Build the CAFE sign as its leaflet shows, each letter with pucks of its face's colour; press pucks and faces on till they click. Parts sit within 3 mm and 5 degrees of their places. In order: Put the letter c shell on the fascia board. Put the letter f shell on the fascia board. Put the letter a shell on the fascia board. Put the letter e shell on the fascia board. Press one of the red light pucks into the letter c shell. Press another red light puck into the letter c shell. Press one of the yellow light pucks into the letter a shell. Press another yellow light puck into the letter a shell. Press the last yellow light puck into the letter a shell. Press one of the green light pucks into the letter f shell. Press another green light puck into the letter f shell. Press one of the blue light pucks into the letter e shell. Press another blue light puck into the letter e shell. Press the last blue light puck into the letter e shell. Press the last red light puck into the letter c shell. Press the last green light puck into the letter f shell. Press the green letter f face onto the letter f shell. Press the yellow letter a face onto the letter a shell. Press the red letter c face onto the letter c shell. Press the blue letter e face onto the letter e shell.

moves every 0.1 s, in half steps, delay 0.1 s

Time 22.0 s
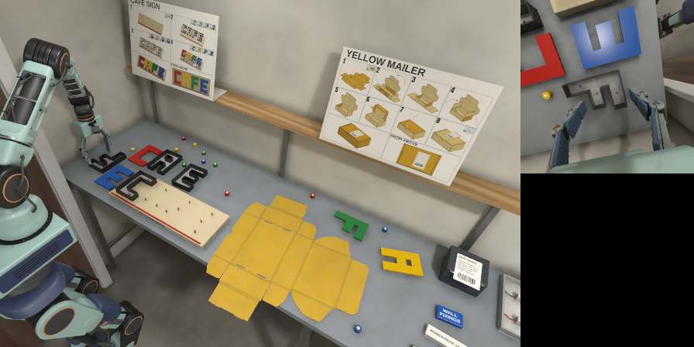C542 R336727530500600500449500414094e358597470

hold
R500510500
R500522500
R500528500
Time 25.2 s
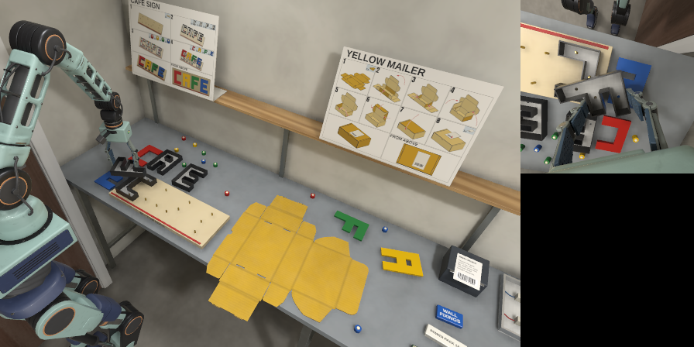C542 R374718507500600500401500510081e368579453

R565494459498568499500
R565494459500568500500
R564494461501568498500
R567494460499568497500
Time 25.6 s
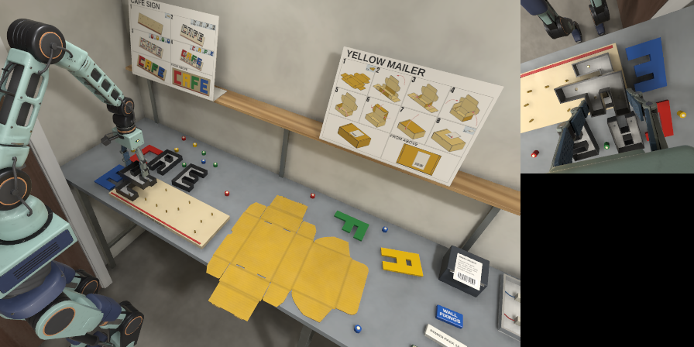C542 R389717498500600500419500559081e370576449

R568494458498568499500
R568492458498568499500
R571492457500568500500
R573492456501568498500
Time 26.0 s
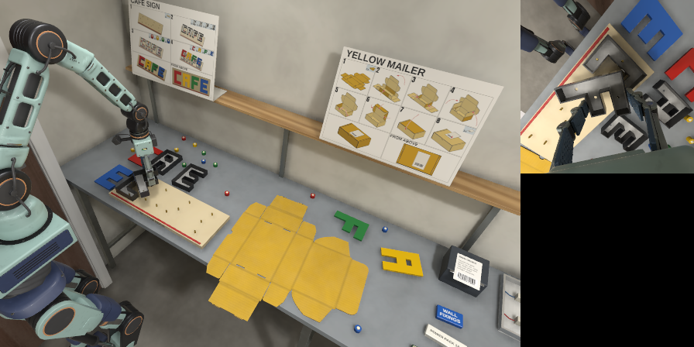C542 R404715488500600500459500591081e373575446

R578494452499568497500
R581494451498566499500
R589494446500568500500
R591500443500564500500
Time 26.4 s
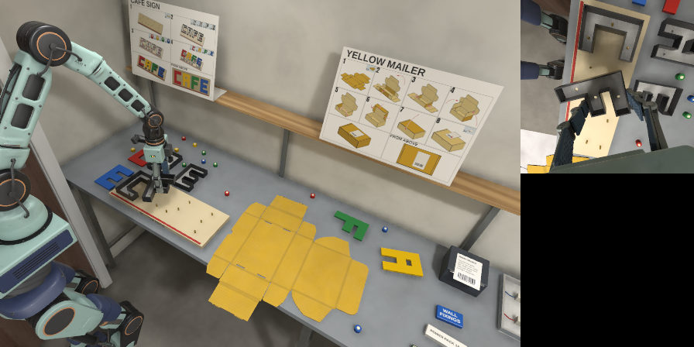C542 R421714478500600500510500599081e378576444

R579522450499552497500
R555544465499538497500
R529546483498520499500
R512534495
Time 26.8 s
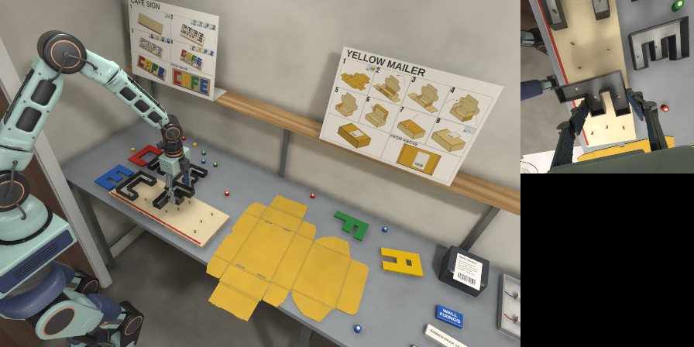C542 R437719468500600500549500587081e387581445

R501518498501500498500
hold
hold
hold
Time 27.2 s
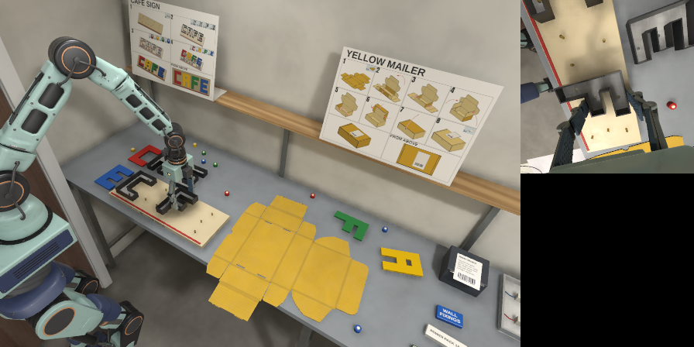C542 R439724467501600500551500586081e389584446

R500506500
R501512498502500501500
R501512498
R500508500
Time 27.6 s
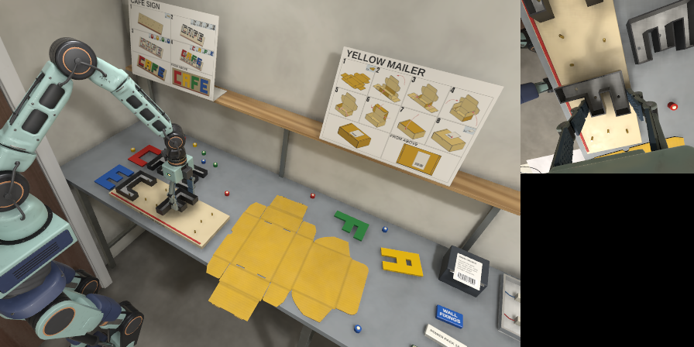C542 R439725467501600500551499586081e390585446

R500508500
R502510501
R500512500
R500512500
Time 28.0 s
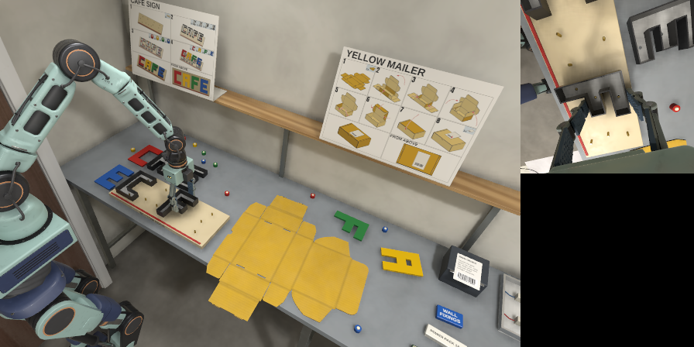C542 R439727467501600501551499586081e392586446

R500510500
R500506500
hold
hold
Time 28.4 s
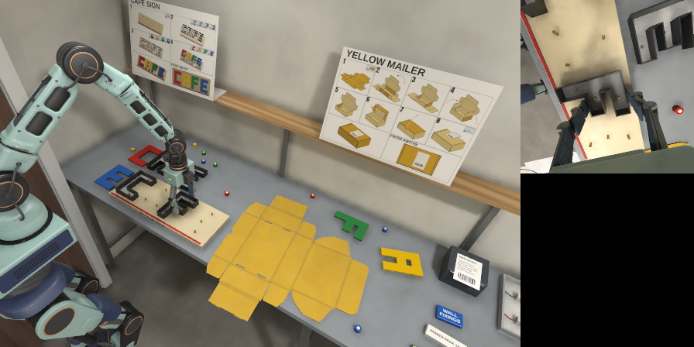C542 R439729467500600501551499586081e393587447

R500502500500500500510
R500502500500500500508
hold
hold
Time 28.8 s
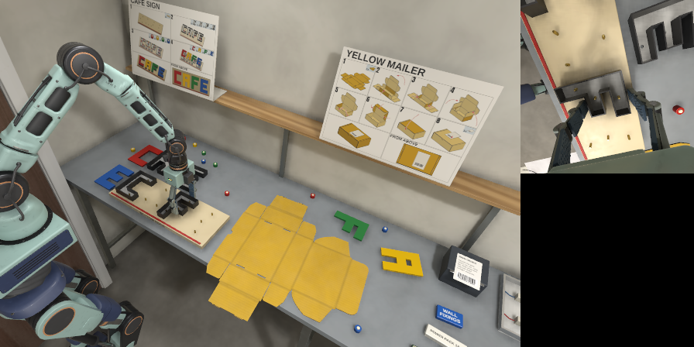C542 R439730467500600501551499586089e393588447

hold
hold
R500490500
R500480500
R500472500
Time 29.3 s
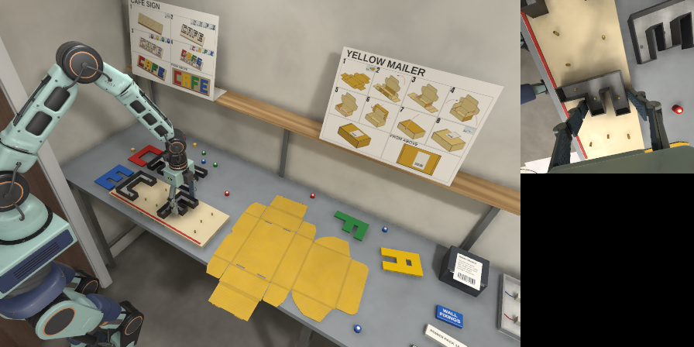C542 R439728467500600501551499586089e393587447

R498470504500500500514
R487476525500490500500
R474488552500476500500
R461498579498458499500
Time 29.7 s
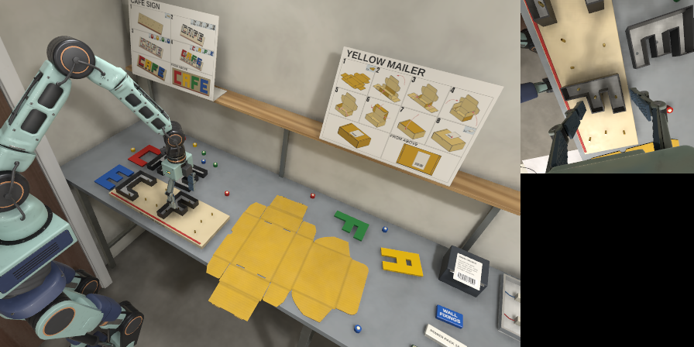C542 R437723471500600501546499589103e389584446

R453502593498444499500
R452504597500434500500
R454504591499432502500
R455504589500430500500
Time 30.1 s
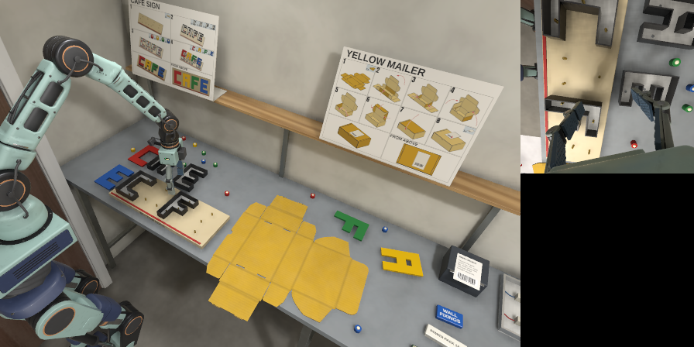C542 R427723490500600500505500600103e384586452

R456502588500430500500
R457502586502430501500
R456502588502430501500
R453504593502430501500
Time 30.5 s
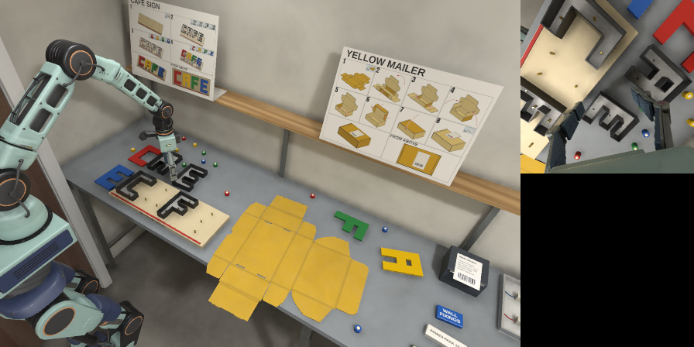C542 R418724509500600500453500588103e382591458

R451504598500432500500
R454504591500442500500
R460506580502456501500
R475512555502474501500
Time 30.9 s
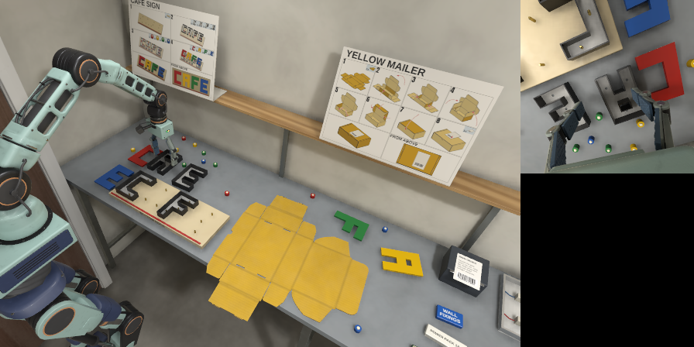C542 R408724529500600499418501557103e380599465

R484518532502486501500
R494512513
hold
hold
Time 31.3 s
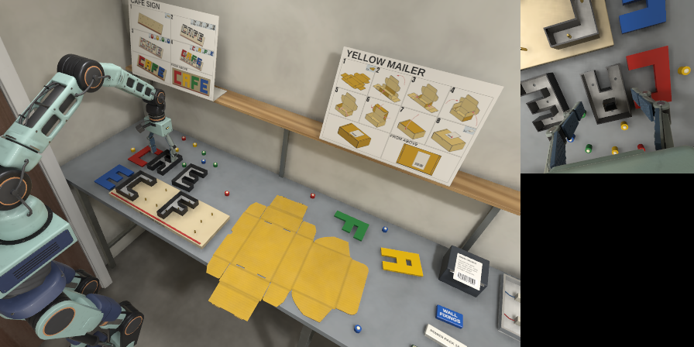C542 R404727536500600500413500549103e379605469

hold
R500512500
R500524500
R499530502
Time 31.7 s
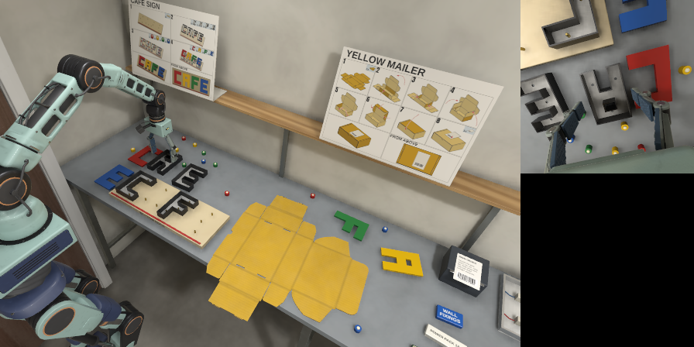C542 R404728535500600500413500550103e379606469

R499528502
R500524500
R500518500
R500510500
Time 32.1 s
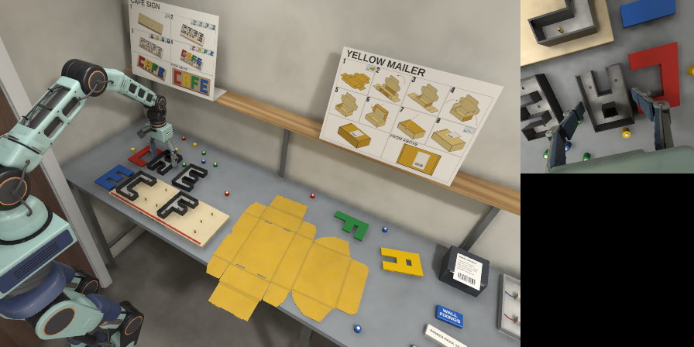C542 R404734536500600500413500550103e380610471

hold
hold
R501500498500500500475
hold
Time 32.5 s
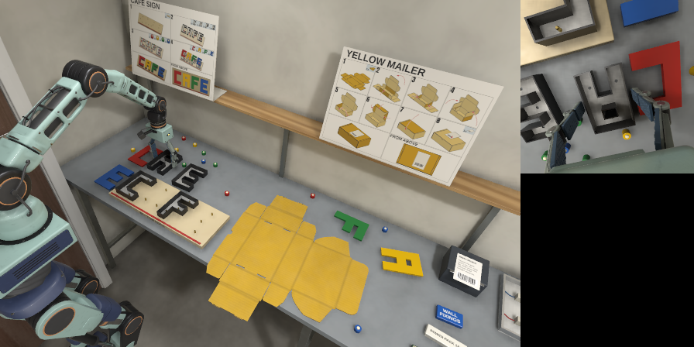C542 R404735536500600500413500550103e380611471

R500500500
hold
hold
hold
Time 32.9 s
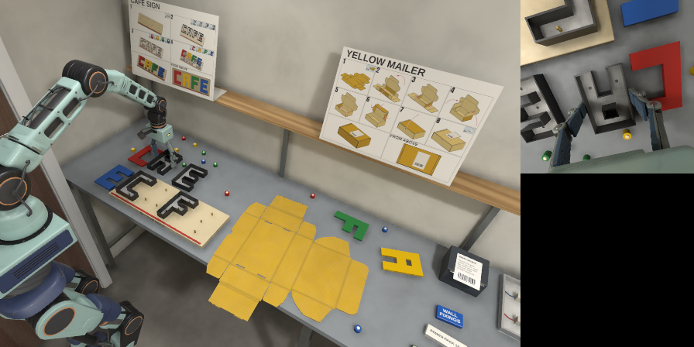C542 R404735536500600500413500550089e380610471

hold
hold
R501484498
R501464494
R504440475
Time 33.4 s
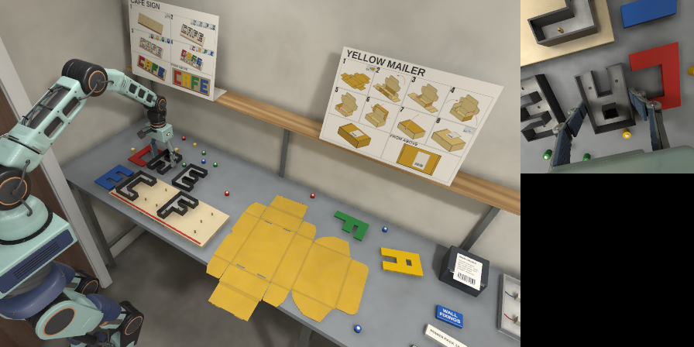C542 R405733535500600500413500550089e380610471

R505432449
R509448415
R512472387
R513486375497502501500
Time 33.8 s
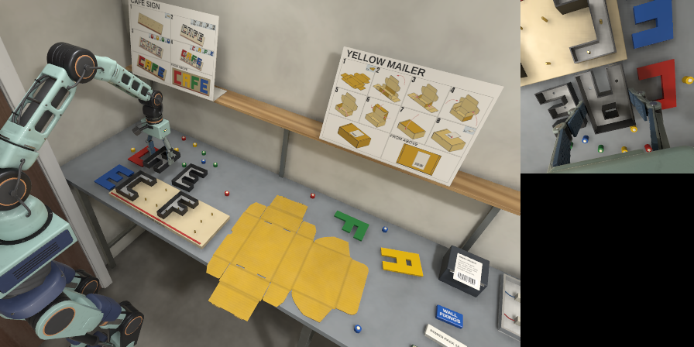C542 R406721521500600501413500549089e379595463

R513490372
R512494374497502501500
R513496377
R510500391497502501500
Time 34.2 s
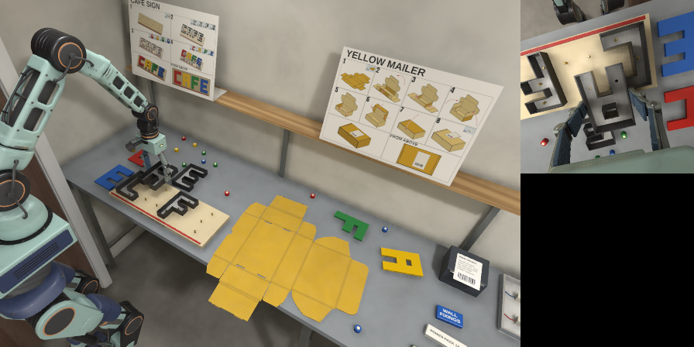C542 R409720494500600501414500551089e381581449

R509506411
R506516443
R503522477
R501518494
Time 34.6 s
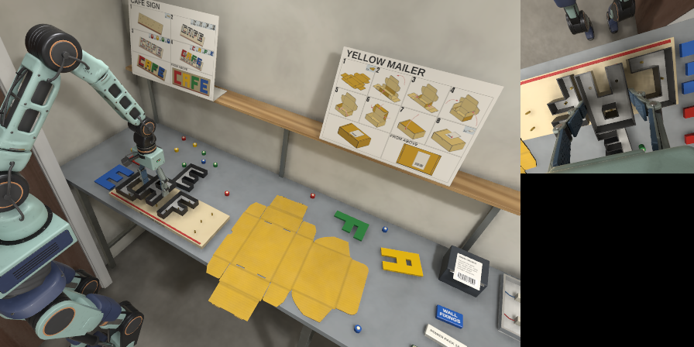C542 R411722477500600500414500551089e384577440

hold
hold
hold
R498506499
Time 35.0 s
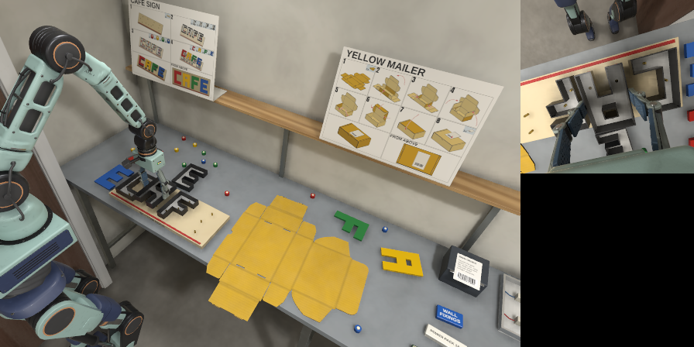C542 R411724477500600500414500551089e385578442

R498514499
R498514499
R500508500
R500508500
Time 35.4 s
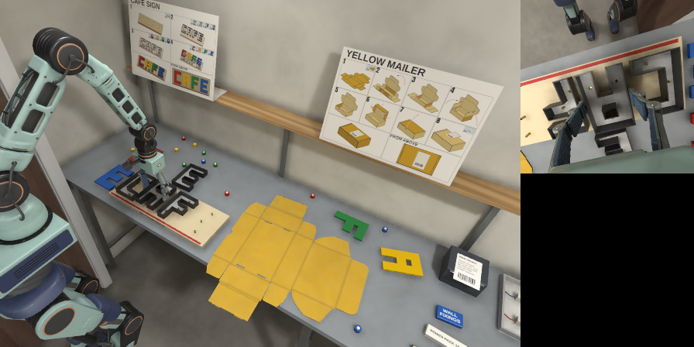C542 R410726477500600499414500551089e386579443

R500510500
R500510500
R500510500
R500510500
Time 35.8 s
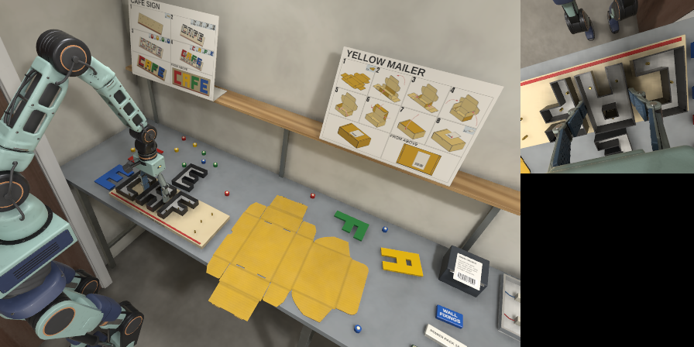C542 R410729477500600500414500551089e387581444

R500506500
R500502500
hold
hold
R500502500500502500510
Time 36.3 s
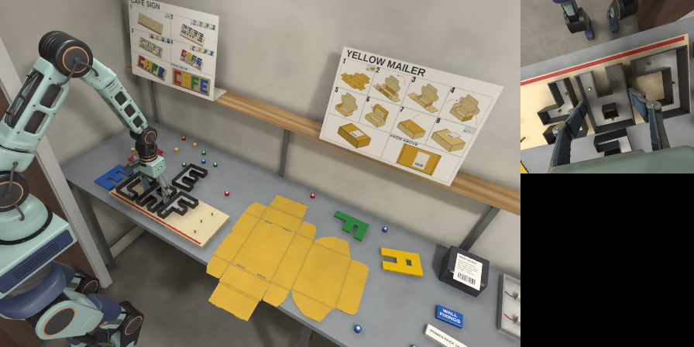C542 R410730477500600500414500551089e387582445

R500502500500502500508
R500500500500500500500
hold
hold
